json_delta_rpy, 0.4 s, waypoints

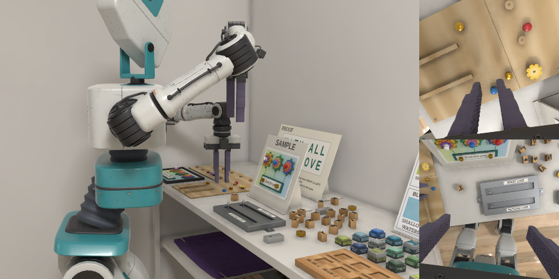R 371 31 304, 0 0 -100, 0 -100 0, 128. L 375 267 43, 0 0 -100, 100 2 0, 26. Base. Camera 59 -1370 448, 16 98 -15, 99 -16 0

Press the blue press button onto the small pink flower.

{"right": {"position": {"x": -0.1, "y": 0.1, "z": -0.1}}, "left": {"position": {"x": 6.9, "y": -18.6, "z": -8.7}, "rotation": {"roll": -0.3, "pitch": -0.1, "yaw": 0.0}}, "base": {"forward": -0.1, "left": 0.0, "turn_left": 0.0}}
